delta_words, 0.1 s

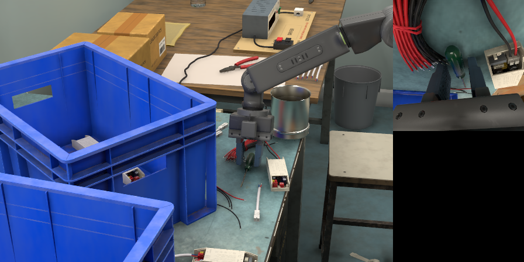R 103 748 1296, -8 94 -33, 97 0 -24, 30. Camera 767, -1 46 89, 100 2 0

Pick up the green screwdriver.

R down 1 tipaway 0 close 30
